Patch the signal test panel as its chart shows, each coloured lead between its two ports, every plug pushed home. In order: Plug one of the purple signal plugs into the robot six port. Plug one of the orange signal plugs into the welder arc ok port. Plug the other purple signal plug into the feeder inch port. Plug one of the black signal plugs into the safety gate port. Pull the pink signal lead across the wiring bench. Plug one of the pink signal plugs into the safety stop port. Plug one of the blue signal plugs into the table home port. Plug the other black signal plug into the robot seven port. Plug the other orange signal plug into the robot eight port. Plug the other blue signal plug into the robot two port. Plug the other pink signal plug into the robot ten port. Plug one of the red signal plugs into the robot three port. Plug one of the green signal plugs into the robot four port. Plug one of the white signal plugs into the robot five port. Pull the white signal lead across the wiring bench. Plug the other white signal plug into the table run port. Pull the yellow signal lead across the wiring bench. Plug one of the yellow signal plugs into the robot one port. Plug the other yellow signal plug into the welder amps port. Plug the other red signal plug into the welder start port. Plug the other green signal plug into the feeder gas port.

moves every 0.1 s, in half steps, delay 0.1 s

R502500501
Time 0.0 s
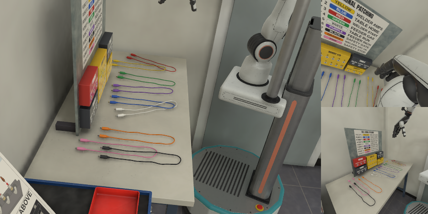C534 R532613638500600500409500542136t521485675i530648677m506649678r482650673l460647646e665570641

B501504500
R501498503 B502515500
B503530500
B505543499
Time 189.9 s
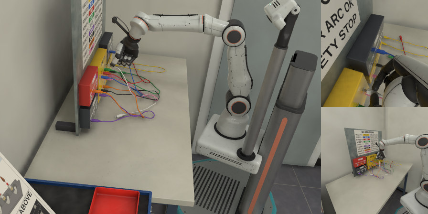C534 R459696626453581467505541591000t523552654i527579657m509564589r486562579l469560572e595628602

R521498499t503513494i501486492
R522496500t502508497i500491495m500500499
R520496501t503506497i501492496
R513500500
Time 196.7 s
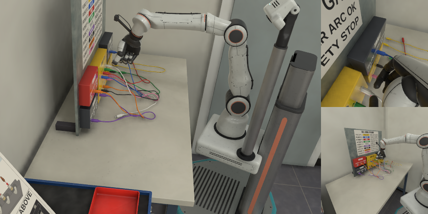C534 R463693625456582463498541591009t523546654i525589657m509563597r486558586l469557578e599627602

R578492449514488498500m500499505r500500503l500500502
R575508439516486499500t501500500l501499504
R573524438516486499500m500500502r500500503
R572536439516486499500r500499502
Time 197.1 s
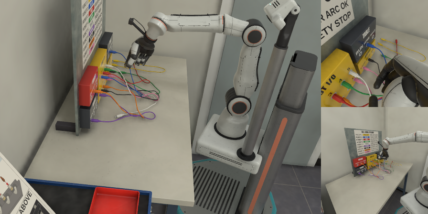C534 R480692616458585468491531594008t524546654i525588657m509562604r486558591l469556583e617625599

R571542441514486498500r500499502
R571548441516484499500
R569554445519482498500
R564562451521480499500
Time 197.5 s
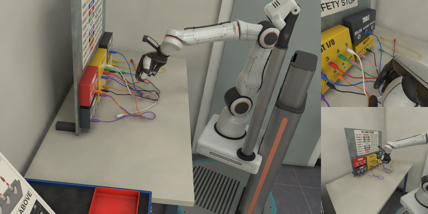C534 R495701603460588475481519596008t524546654i525588657m509561605r486557594l470555584e633626601

R553566459521480499500
R541572471519480498500
R528570483514484498500
R515560492507490499500
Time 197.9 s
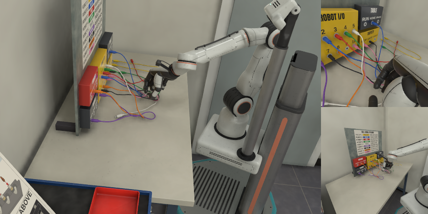C534 R507716594463592484467503594008t524546654i525588657m509561605r486557594l470555584e639627606

R505542498
R502522501501500498500
hold
hold
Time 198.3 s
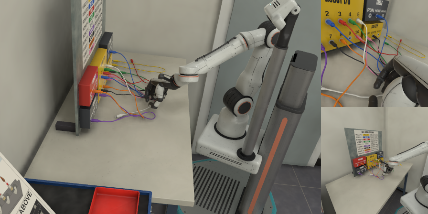C534 R509726593465593487463499593008t524546654i525588657m509561605r486557594l470555585e637627606

R501500503
hold
R501504503
R499508502
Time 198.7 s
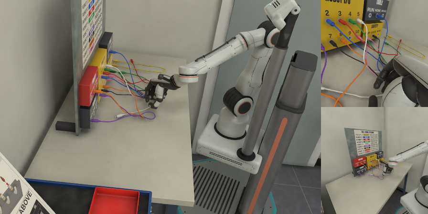C534 R509726593465593487463499593008t524546654i525588657m509561605r486557594l470555585e636627606

R499510502498500499500
R499510502
R499510502
R500510500499502502500
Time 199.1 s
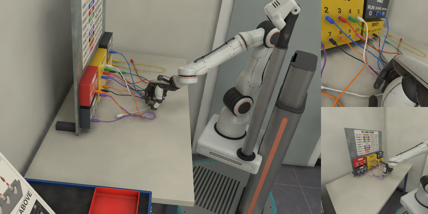C534 R509728593465593486463500593008t524546654i525588657m509561605r486557594l470555585e635626605

R500510500r499501500
R500510500
R497510501
R497510501
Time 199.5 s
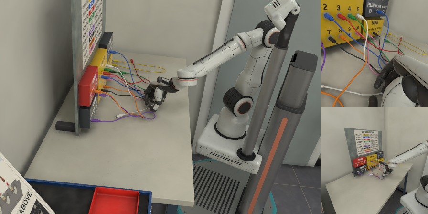C534 R508730593465593486464500593008t524546654i525588657m509561605r485557594l470555585e634626605

R499508502
R502506501
R500506500
R500506500
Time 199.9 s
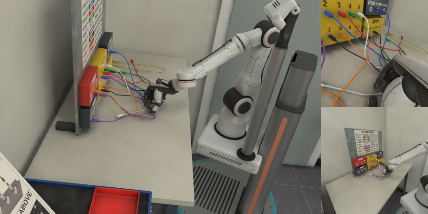C534 R508732593465592486464500593008t524546654i525588657m509561605r485557594l470555585e632626604

R502506501
R502506501
R502498501
Rt500500501
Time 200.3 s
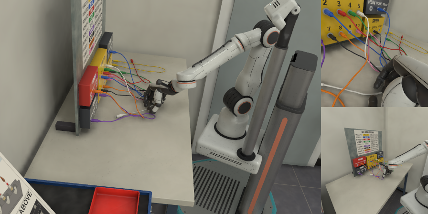C534 R508733593464592486464500593008t525546654i525587656m509561605r485557594l470555585e632626604

hold
R499500502
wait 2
Rt500505500i501495500
hold
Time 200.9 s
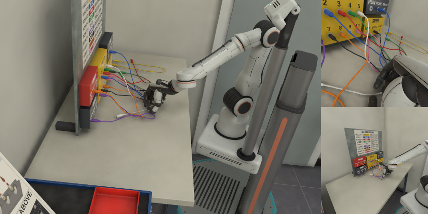C534 R508733593464592486464500593007t525546655i525588657m509561605r485557594l470555585e632626604

R502502501i501494500
Rt499503500i500495500
Ri500495500
Rt499503500i500495500
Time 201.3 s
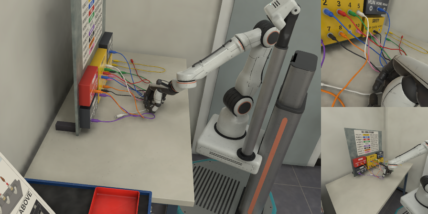C534 R508733593464592486464500593000t525552655i526580657m509561605r485557594l470555585e632626604

Rt500503500i501495500
Rt500504500i501495499
Rt500504500i501495499
Rt499504500i500495499
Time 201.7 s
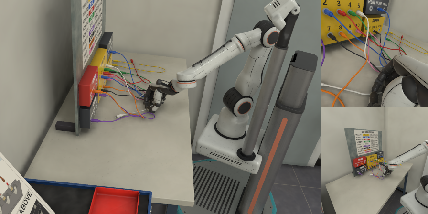C534 R508733593464592486464500593000t525555654i527575657m509561605r485557594l470555585e632626604

Rt499504500
Rt500500499i500499499
Rt500504498i501495497m500500498r500500498l500500498
Rt501508496i502492495m500499495r500500496l501500496
R500502500t501510496i502490495r500500496l501501496
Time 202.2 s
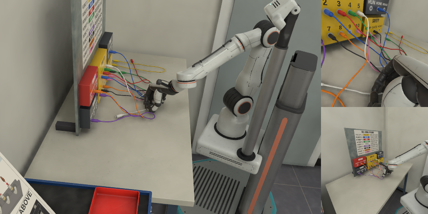C534 R508733593464592486464500593000t525556655i527574657m509561604r485557592l470556583e632626604

Rm500500495r500500496l501501496
Rm500500495r500501496l501501496
Rm500500496r500501496
R501498503m500500496r500501496l500501497
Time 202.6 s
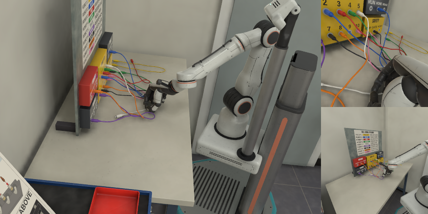C534 R508733593464592486464500593000t525556655i527573657m509561597r486558587l470557578e632626604

R504484506m500500496r500501496l500501497
R511474510498504499500m500500496r500501496l500501497
R517472515498512499500t500506497i501493496m500501496r500501496l500501497
R522480519501520498500i501494496r500502497
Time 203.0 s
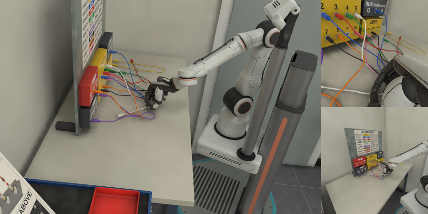C534 R510729595464592486466501594000t525556655i527573658m509561592r486559582l469558574e635626605

R523490520501524498500m500502498l500501499
R521494521500526500500t500507496i501493495m500502499r499502499
R521494521500528500500t500508496i501492495
R521496521501528498500t501509495i502491494
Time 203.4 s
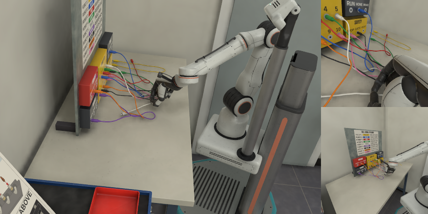C534 R514727599463592493484501599000t525556655i527573657m509564589r486561580l469560572e636627606

R522496519501528498500t501510495i502490494
R524498523501528498500
R526498524501528498500
R530498530501528498500
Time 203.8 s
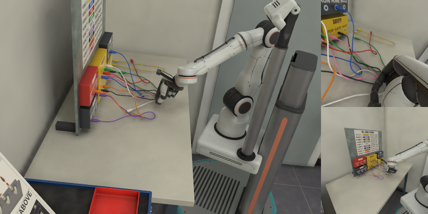C534 R520726604462593501505501600000t524556655i527573657m509564589r485561579l469560572e634626605

R534498535501526498500
R536500535501524498500
R532502531501520498500
R523502522501514498500
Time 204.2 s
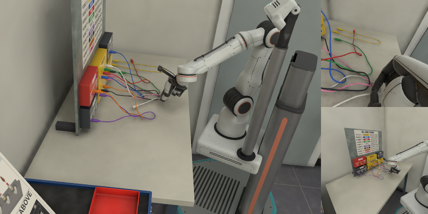C534 R527726612464593508524501597000t524556655i527573657m509564589r485561579l469560572e635626605

R511500510503508499500t501509495i502491494
Rt501506497i502493496
R499500502500500500500i501494496
Rt500505498
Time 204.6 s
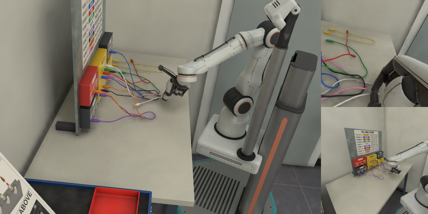C534 R529726614465593511529500596000t525556655i527573657m509564589r485561579l469560572e636626605

Ri501495497
Rm500500501
Rr500500501
R500500500
